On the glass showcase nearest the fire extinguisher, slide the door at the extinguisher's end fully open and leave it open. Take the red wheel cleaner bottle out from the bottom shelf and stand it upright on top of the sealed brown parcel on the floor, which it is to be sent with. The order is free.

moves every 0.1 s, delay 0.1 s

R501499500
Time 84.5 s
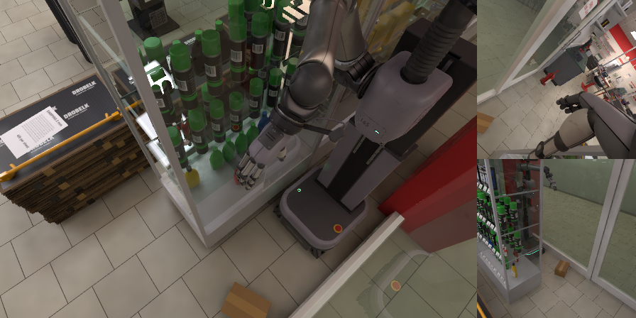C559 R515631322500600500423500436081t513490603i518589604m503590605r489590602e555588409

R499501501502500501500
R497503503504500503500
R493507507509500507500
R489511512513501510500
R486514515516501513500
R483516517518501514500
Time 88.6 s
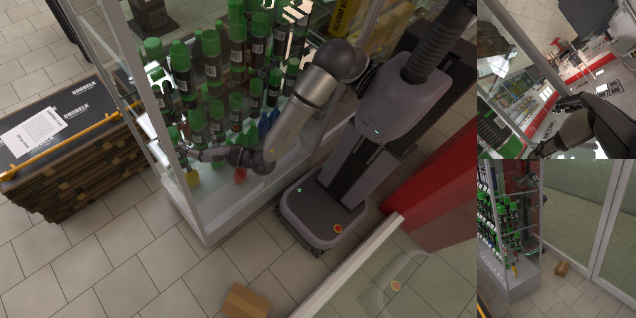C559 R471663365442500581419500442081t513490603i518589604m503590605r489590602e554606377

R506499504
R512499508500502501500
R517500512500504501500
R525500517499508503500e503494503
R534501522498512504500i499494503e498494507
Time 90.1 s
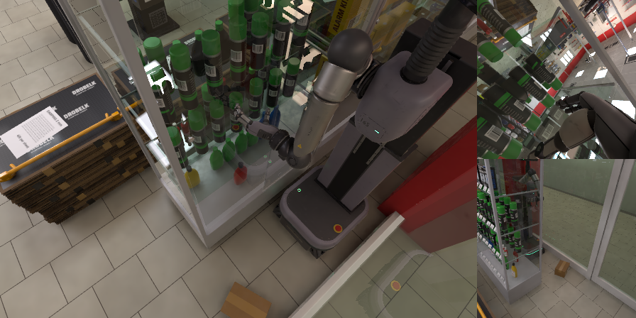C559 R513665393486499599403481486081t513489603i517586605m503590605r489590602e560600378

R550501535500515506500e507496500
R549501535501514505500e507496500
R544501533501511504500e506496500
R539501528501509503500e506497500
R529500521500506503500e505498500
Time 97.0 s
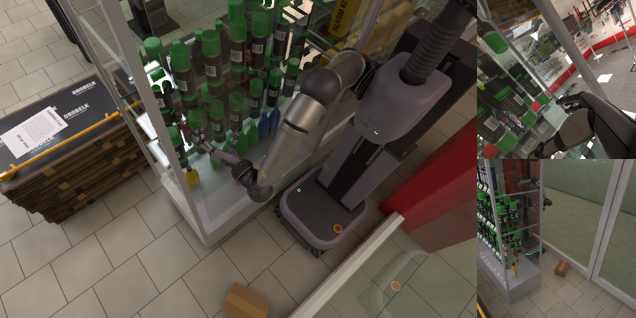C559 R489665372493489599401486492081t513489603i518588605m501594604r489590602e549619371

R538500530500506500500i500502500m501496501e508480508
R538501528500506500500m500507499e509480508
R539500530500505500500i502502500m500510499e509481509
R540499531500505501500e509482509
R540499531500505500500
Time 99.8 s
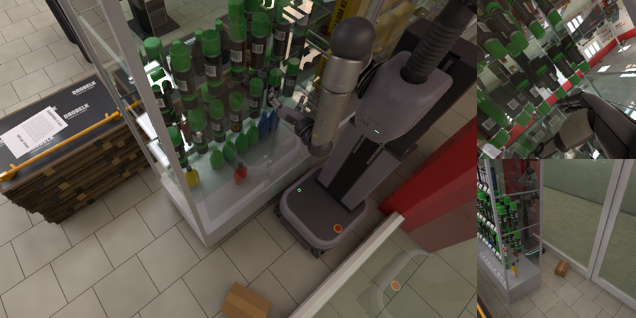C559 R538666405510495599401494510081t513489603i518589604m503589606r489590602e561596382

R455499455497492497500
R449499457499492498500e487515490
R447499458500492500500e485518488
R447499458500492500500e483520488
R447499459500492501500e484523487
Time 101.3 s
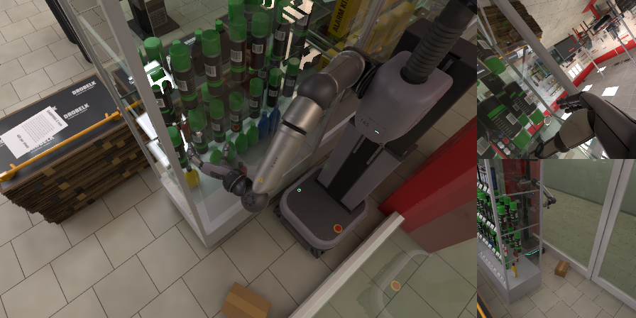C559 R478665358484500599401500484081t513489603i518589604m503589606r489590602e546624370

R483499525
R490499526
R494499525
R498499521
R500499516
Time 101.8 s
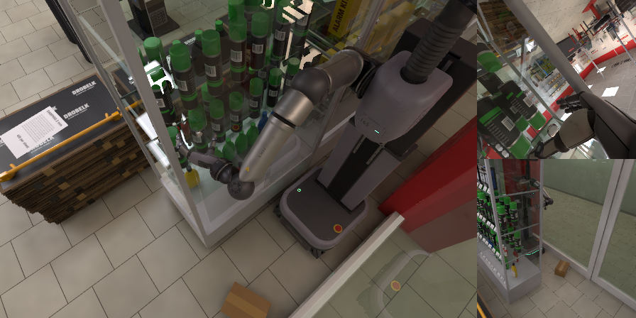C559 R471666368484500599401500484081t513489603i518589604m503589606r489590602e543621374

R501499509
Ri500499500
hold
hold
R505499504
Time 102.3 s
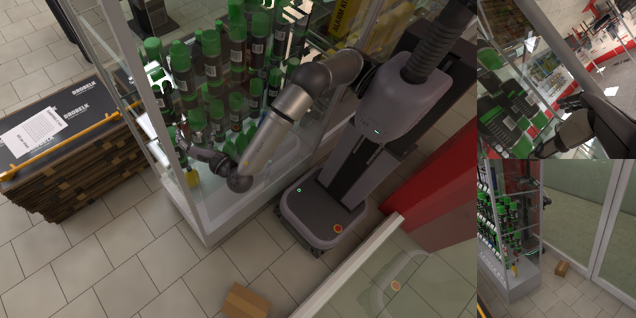C559 R470666371483500599401500483081t513489603i518590604m503589606r489590602e543619375

R508499506e500495504
R513499510e501491506
R518499515i500497501
R524498520501503500500
R530498524501505500500i500493503
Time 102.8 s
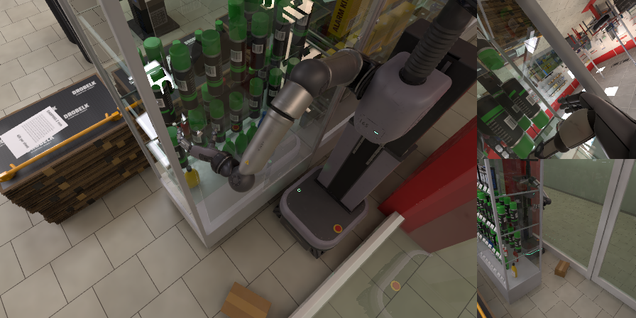C559 R471666372483500599401500483081t513489603i518593602m503589606r489590602e543616377

R536498527501507500500i500491503
R540499530500509500500i500491503
R544499532500511500500i500490504e507482509
R547499534500512500500i500488504e507482511
R549499536500513500500i500486505e507483511
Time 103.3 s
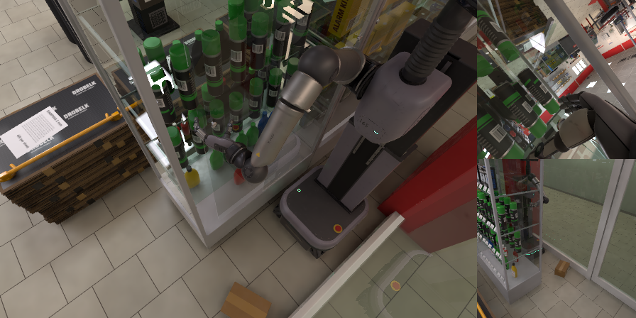C559 R484666381491500600400499491081t513489603i518595601m503589606r489590602e547609379

R550499536501513499500i500485505e513484505
R550499536501513499500i500486505e518484501
R550498535501513499500i500486505
R550499535500514500500i500486504
R551499535500514500500i500486504
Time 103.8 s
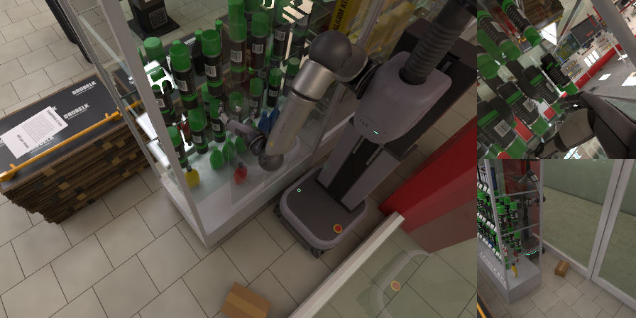C559 R502666394507500600400500507081t513489603i517591603m503589606r489590602e553602381

R550499534500513500500i500487504e509487509
R550499534501512499500e508487511
R547499532501509499500i501488503e507488511
R543499529501507499500e508489509
R537498524e508491507
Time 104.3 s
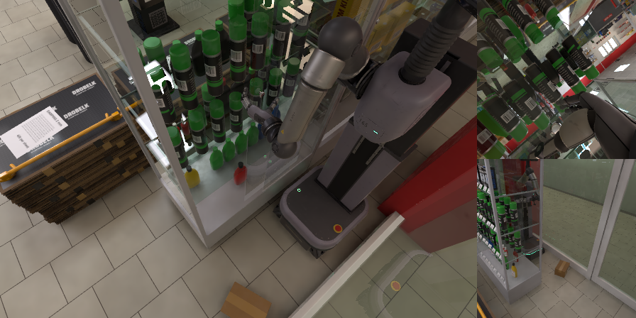C559 R520666407523500597403500523081t513490603i517587605m503589606r489590602e557597385

R530499519i500493502e507492506
R524499513e505494504
R519499509i500494502
Ri500491503
hold
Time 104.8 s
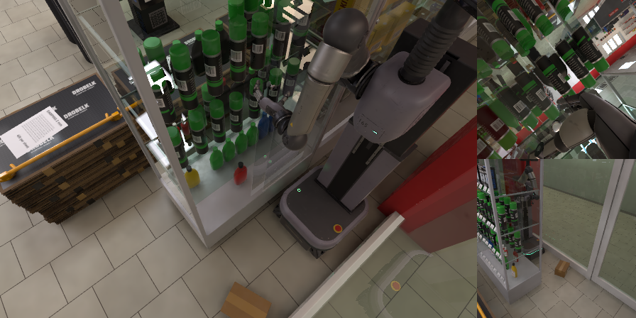C559 R528666414526500597403499526081t513489603i518592603m503589606r489590602e559594387

Ri500486505
Ri501483506
Ri500481506
Ri500480506
R510499506i500480506
R508499502i500480506
R504499496i500480506
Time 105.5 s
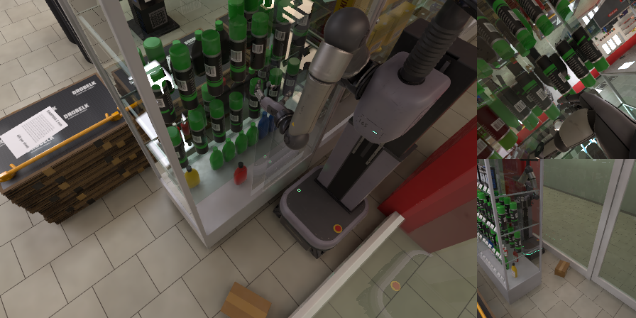C559 R529666414526501597403499526081t513489603i518593603m503589606r489590602e560594387

R499499488i500478506
R495500481i501479505
R490501473500500500500e492511490
R484503466i500486503e490514488
R476506459499499500500i499492501e488519485
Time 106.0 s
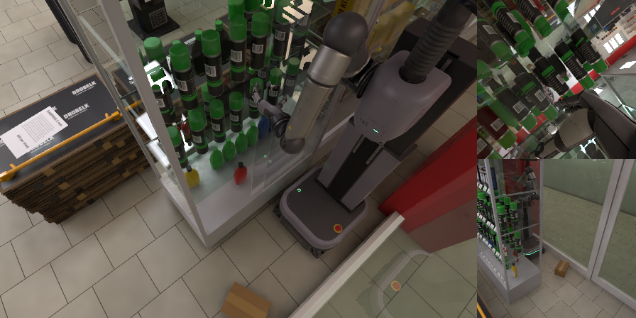C559 R527666409527500596404500527081t513490603i519580607m503589606r489590602e558596385

R469511455498499500500i499498500e486525481
R465517451497499501500i500511498e483532478
R464524450496498501500i500515497e482539476
R466531449495498502500i500513497e481545476
R469536450494498502500
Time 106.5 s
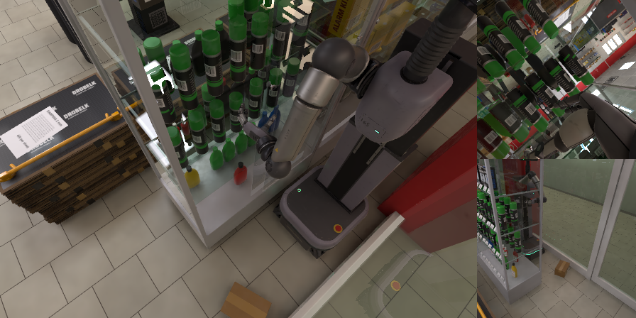C559 R514671391526504596404500526081t513490603i518582606m503589606r489590602e552607377

R472540450494498502500
R474542451494498501500
R477544451494498501500
R481540457495499501500
R486532466496499501500
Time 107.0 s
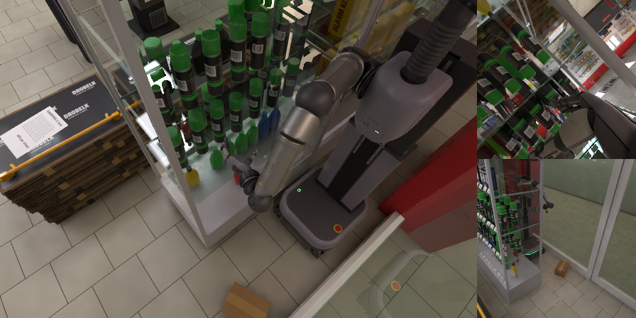C559 R503686372525511596403500525081t513489603i518588605m503589606r489590602e546630367

R491522477497499500500
hold
R499504495
hold
hold
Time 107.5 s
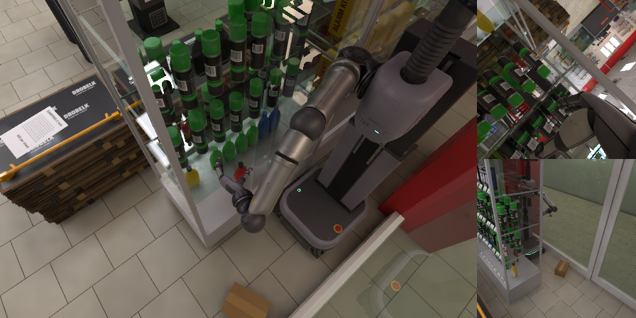C559 R497697361524516596403501524081t513489603i518588605m503589606r489590602e546647364

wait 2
R502501500
R502504500e498505501
R501508500e498509502
R501512501e499513501
R500516501
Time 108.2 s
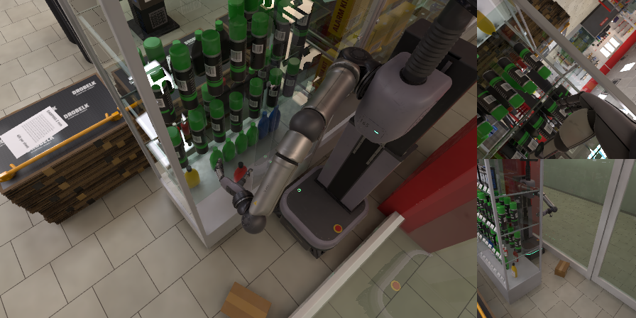C559 R498698360523516596403501524081t513489603i518588605m503589606r489590602e546649365

R501520501e500521500
R501524500e500525500
R501528500e500529500
R501529500e500530500
R501529500e500530500
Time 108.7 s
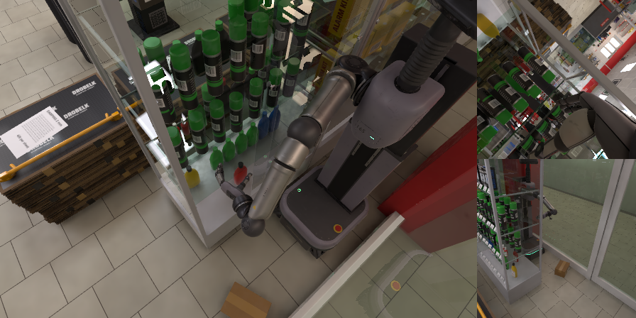C559 R498708360523516596403501524081t513489603i518588605m503589606r489590602e546658365

R501529500e500529500
R501528500e500529500
R501529500e500530500
R501528500e500529500
R501529500e500530500
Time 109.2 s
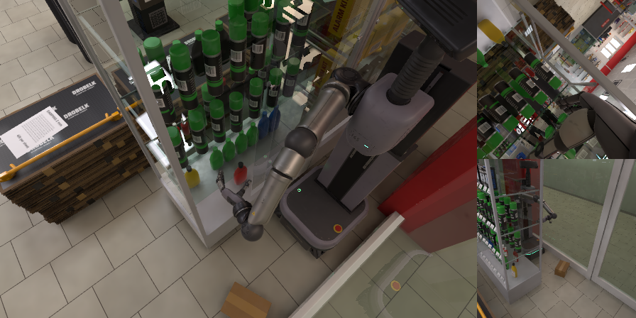C559 R498720360523516596403501524081t513489603i518588605m503589606r489590602e546670365

R501529500e500530500
R501529501e501529499
R501527501e500527499
R501527500e500528500
R501528500e499529500
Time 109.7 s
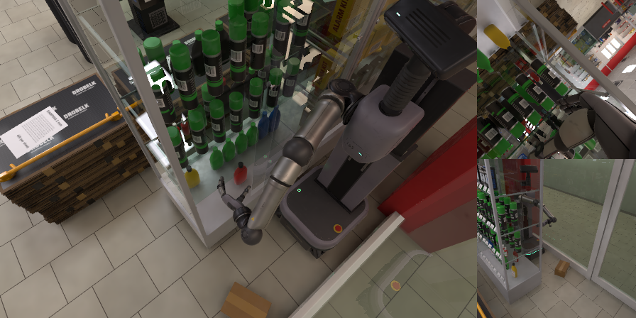C559 R497732360523516596403501524081t513489603i518588605m503589606r489590602e546683364

R501528500e500529500
R501527500e500528500
R501527500e500528500
R501527500e500528500
R501526500e500527500
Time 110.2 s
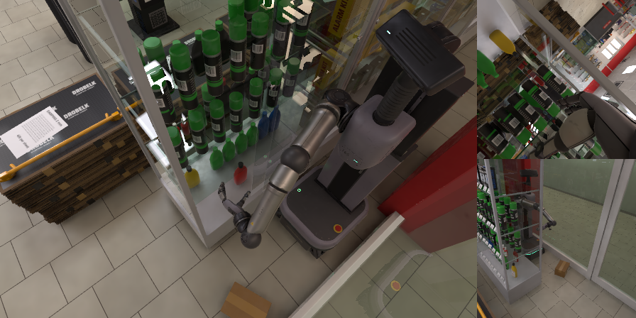C559 R498744360523516596403501524081t513489603i518588605m503589606r489590602e546694364

R501525501
hold
R501508500e500508501
R501510500e499511500
R501519500e500520500
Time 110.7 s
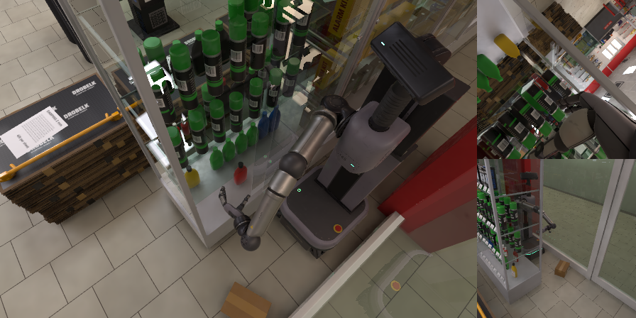C559 R498753360523516596403501524081t513489603i518588605m503589606r489590602e546703365

R500524500e501525500
R500527500e501528500
R501526500e500527500
R501525500e500526500
R501526500e500526500
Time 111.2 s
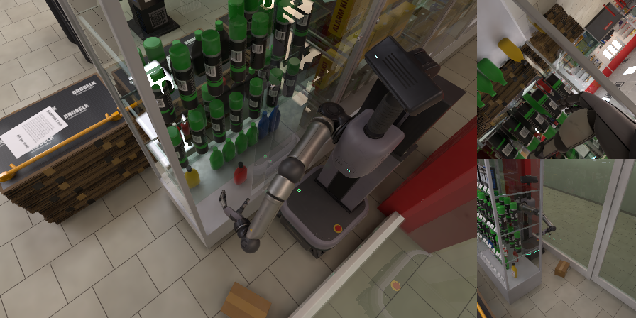C559 R497761360523516596403501524081t513489603i518588605m503589606r489590602e546712364

R501528500e500529500
R501528500e500529500
R501527500e500528500
R501525501
hold
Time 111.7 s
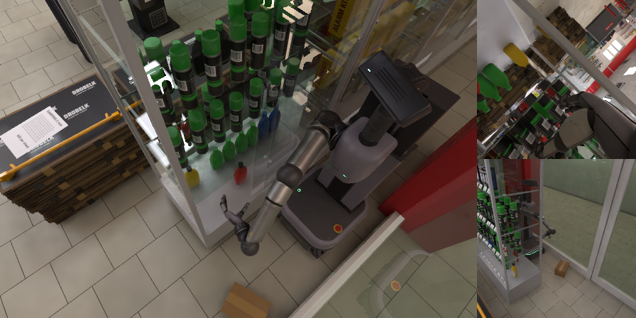C559 R498772360523516596403501524081t513489603i518588605m503589606r489590602e546724364

Re499508500
R500509500e500510500
R500516500e500517500
R500523500e500524500
R501527500e499527500
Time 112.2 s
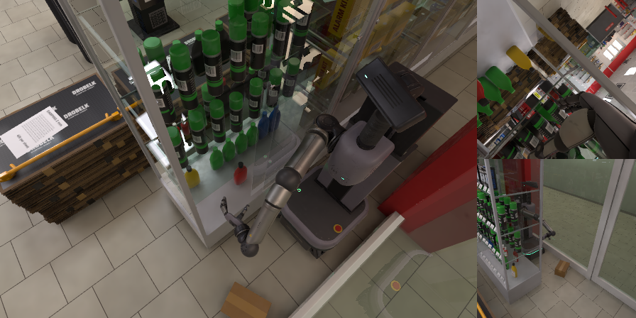C559 R498779361523516596403501524081t513489603i518588605m503589606r489590602e546730365

R501528500e500529500
R501528500e500529500
R501525500e500526500
R501521500e500522499
R501517500e499518500
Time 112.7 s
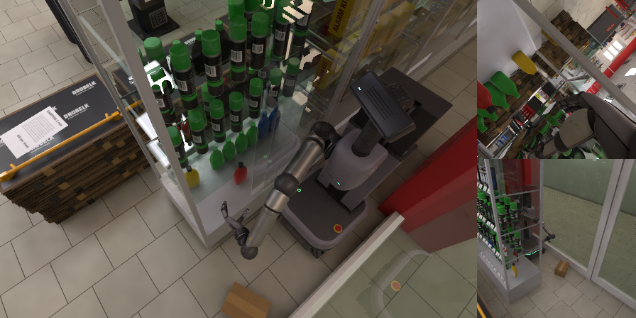C559 R498790360523516596403501524081t513489603i518588605m503589606r489590602e546742365

R500513500e500515501
R500509500
hold
hold
hold
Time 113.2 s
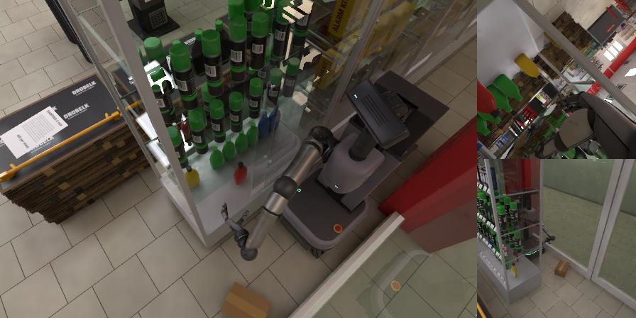C559 R498797360523516596403501524081t513489603i518588605m503589606r489590602e545747365

R501501500
R501503500e501503500
R501507500e500508500
R501514500e501514500
R501520500e500521500
R500527500e500527500
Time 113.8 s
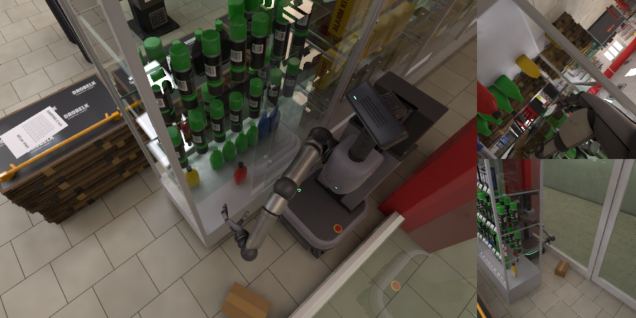C559 R498799360523516596403501524081t513489603i518588605m503589606r489590602e546750365

R500530500e500531500
R500531501e499532500
R501530501e500530499
R501528500e500529500
R501529500e501529500
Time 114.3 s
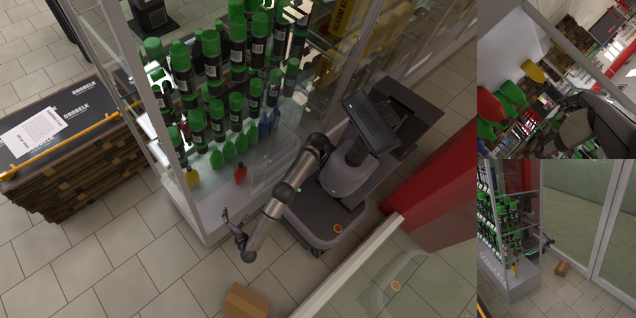C559 R498811360523516596403501524081t513489603i518588605m503589606r489590602e546762365

R500527500e500528500
R500529500e500529500
R501528500e499529500
R501528500e500529500
R501525500e500526500
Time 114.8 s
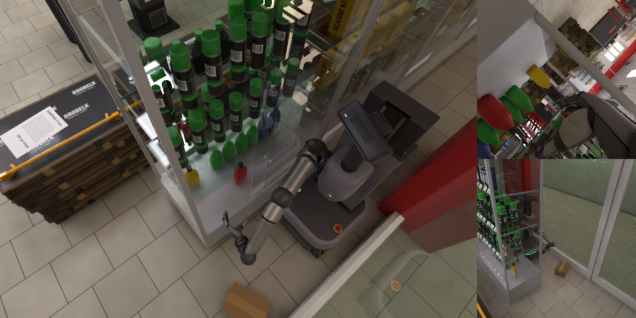C559 R498822360523516596403501524081t513489603i518588605m503589606r489590602e546774365

R500523500e500524500
R500524500e500525500
R500526500e500527500
R501528500e501528499
R501528500e500529500
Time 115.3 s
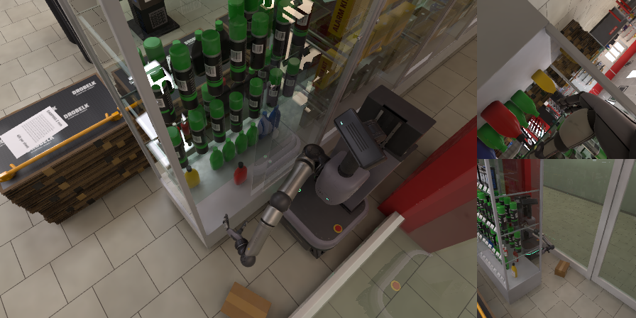C559 R498834360523516596403501524081t513489603i518588605m503589606r489590602e546785365

R501526500e500526500
R500521500e500522501
R500514501e499515500
Re500507500
hold
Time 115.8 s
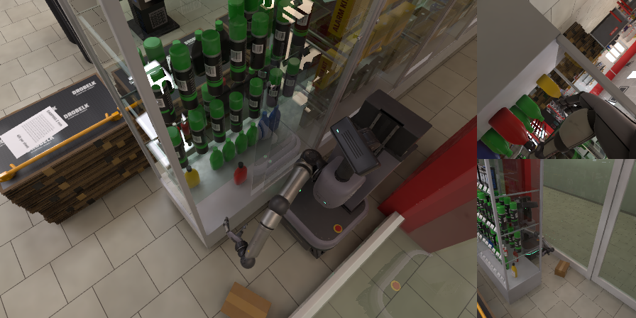C559 R498844360523516596403501524081t513489603i518588605m503589606r489590602e546795365

hold
hold
hold
R500498509500503501500t500505502i500496501m500495500r500495500
R499496521500507501500
R497492539501513502500r500495500
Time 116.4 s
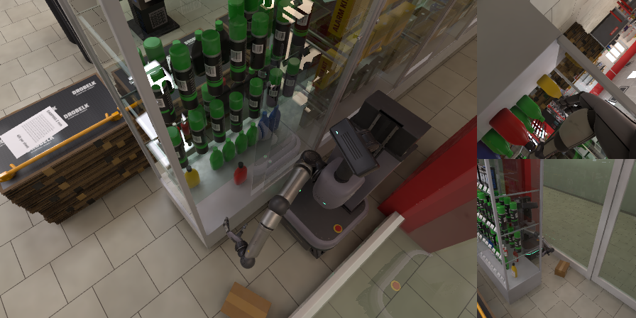C559 R498845361524516596403500524081t513490604i518587605m503588606r489589602e546795365

R496490553501517502500t500505501m500500499r500498500
R495489562502521503500t500516503i500495501m500496500e484475518
R495490565502523503500t500502501i500504499m500499500e486479518
R494491564502524503500t500511501i500499500m500496500e488487515
R493493562501524503500t501519500i500494501m500494501e484492519
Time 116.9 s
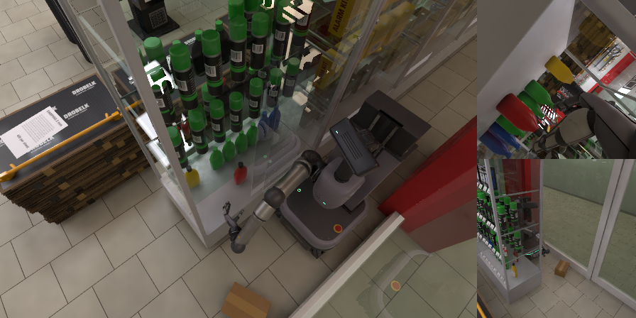C559 R496841381545515588411497546065t513503607i517578607m503583605r490584602e539785371

R492495559501524503500t500492498i500505498m500501500e482498521
R492497554501522503500i500508498e481504520
R493498544502519503500e486507517
R495499532501514503500i500505498e487507514
R497499518501508502500
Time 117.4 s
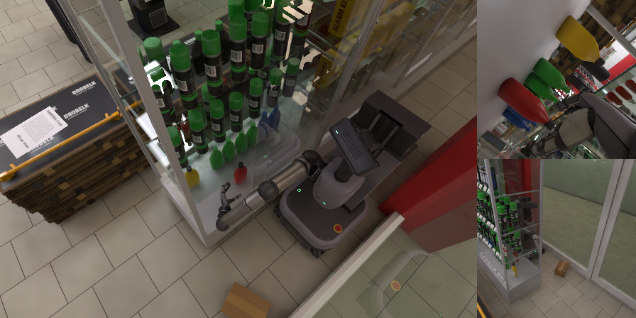C559 R494840404571516569432493573072t513497605i517580607m503583605r490584602e532785379

R499499509
hold
hold
R500499500500500500500
hold
hold
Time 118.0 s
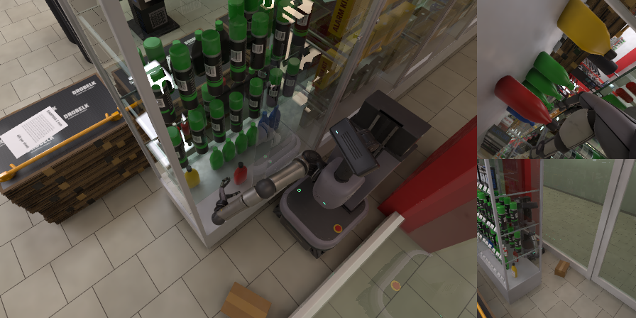C559 R493840409576516563437491577074t513495604i517580607m503583605r490584602e530786381

R501501509497499501500
R501502519494497502500
R503504534489494504500
R506505544487492506500
R513506546487493506500
R519507543490494506500
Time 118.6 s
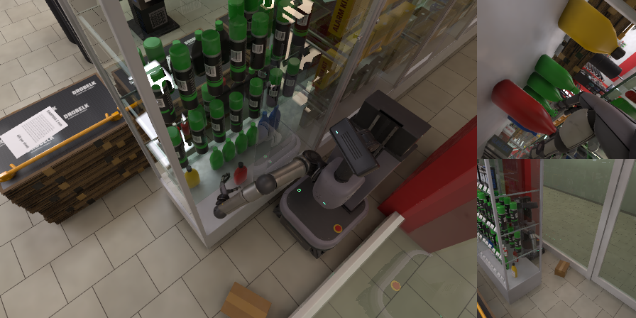C559 R494841418571525565433496574074t513495604i517580607m503583605r490584602e531777384

R522507535493496504500e505473512
R522506528
R518504520498499501500
R513502513
hold
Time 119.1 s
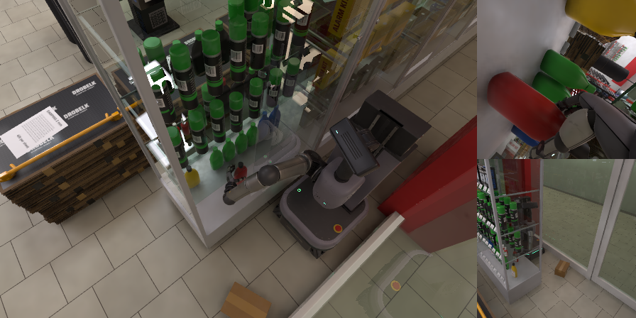C559 R501845433566535566429500571074t513495604i517580607m503583605r490584602e533766388

Ri501504498
Ri501505497
R501499500
hold
Ri500501500
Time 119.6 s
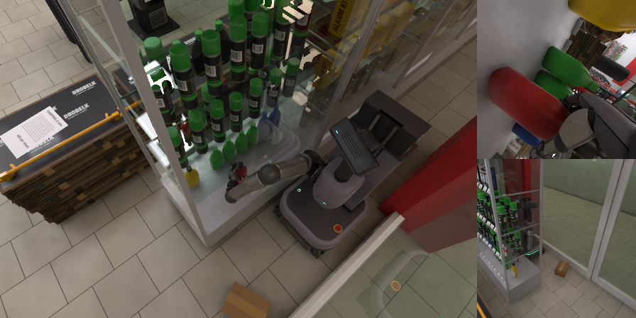C559 R503845434566535566429500571076t513495604i518583606m503583605r490584602e533765389

Ri500499501
hold
R500500500
hold
hold
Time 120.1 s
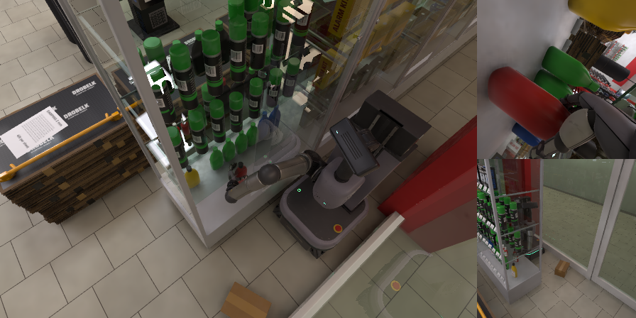C559 R503845434566535566429500571076t513495604i518584605m503583605r490584602e533765389

R500499500
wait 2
Rt500505500i500494500m500495500r500495500
hold
Rt500505500i500495500m500495500r500495500
Rt500504500i500495500m500495500r500495500
Rt500505500i500494500m500495500r500495500
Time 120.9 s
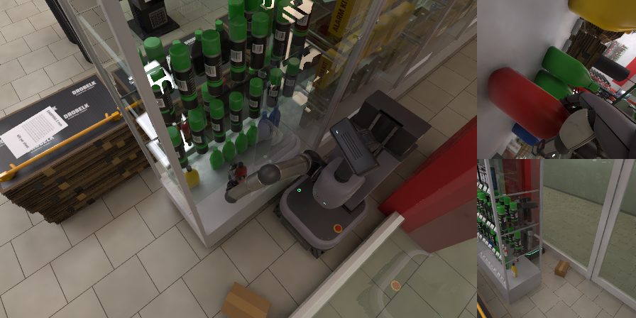C559 R503845434566535566429500571066t513500605i518578605m504579605r490579602e533766389

Rt500505500m500495500r500495500
Rt500504500i500495500m500495500r500495500
Rt500504500i500495500m500495500r500495500
Rt500504500i500495500m500495500r500495500
Rt500504500i500495500m500495500r500495500
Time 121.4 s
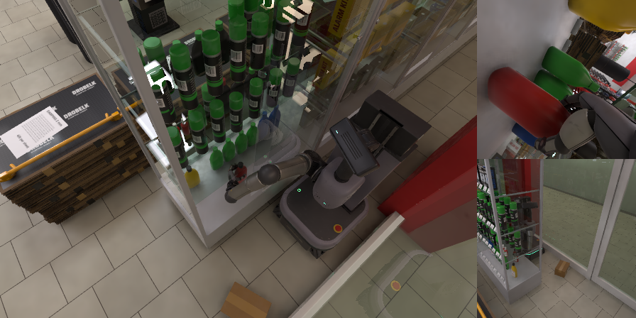C559 R503845434566535566429500571051t513506605i518569605m504570605r490571602e533766389

Rt500504500i500495500m500495500r500495500
Rt500504500i499500500m500495500r500495500
Rt500504500i500501500m500495500r500495500
Rt500504500m500499500r500495500
Rt500505499i500496499m500498499r500496500
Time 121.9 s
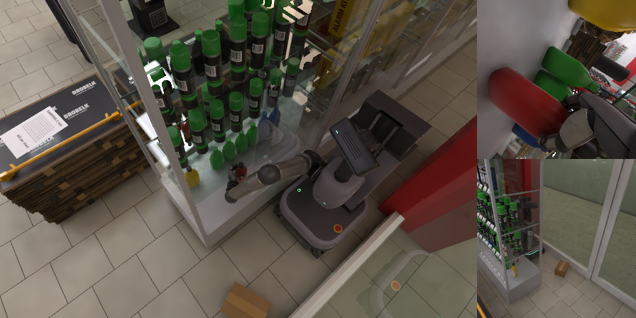C559 R503845434566535566429500571042t513511605i518567605m504565606r490563602e533766389

Rt501515498i500490499m500494499
Rt502525494i499485497m500490497r500496499
Rt502527493i499485497m500490497r500495499
R500497497500499500500t502528492i500483497m500489497
R500493493500497500500
R501489482500493500500
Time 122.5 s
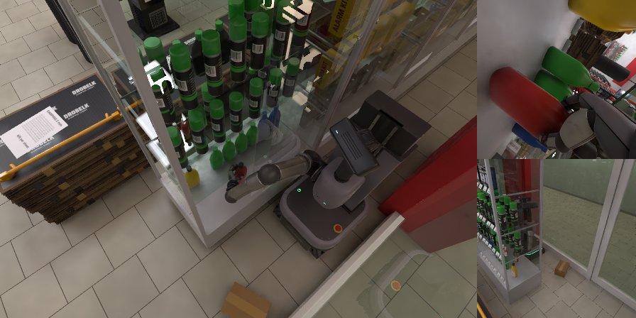C559 R503845434566535566429500571037t513514604i517564605m503564605r489560602e533765389

R502485468500488500500
R503484455501483500500
R504485445501480501500t498528492i499483496r500497499e530488475
R504489440501478500500
R505492438500477500500
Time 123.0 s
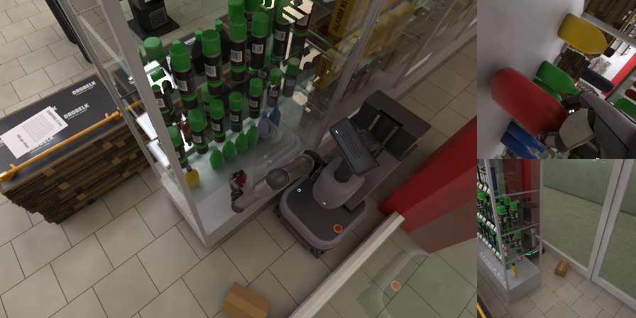C559 R503841421553535577418500557037t516514604i518564605m503564605r489559602e541761381

R505495438500477500500e525496480
R506497436500476500500e515497489
R506499435500476500500t497528492e508500494
R507502433500476500500e504504494
R508504433500476500500e501508493
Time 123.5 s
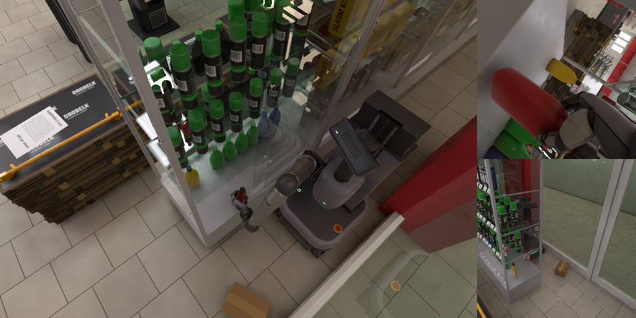C559 R504839396525535590403500526037t515514604i518564605m503564605r489559602e550760374

R508506435500476500500e500511492
R508508439499476500500e498513492
R507509444499476501500t497528492e500514490
R507510447500476500500e498516491
R507511449500476500500e497517492
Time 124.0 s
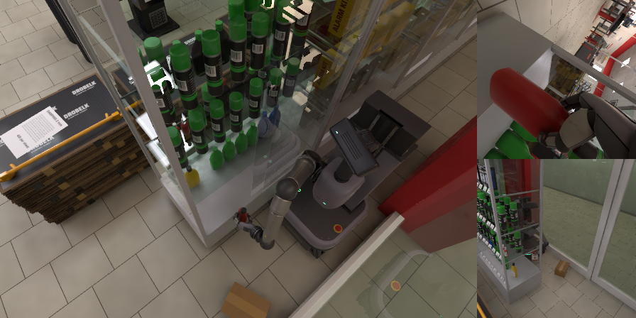C559 R506843367489535593401500488037t514514604i518564605m503564605r489559602e551764371

R507511449500476500500e497518492
R507511450500476500500e497518493
R506511451500476500500e499518492
R506511451500476500500e498519493
R506511452499475500500e499518493
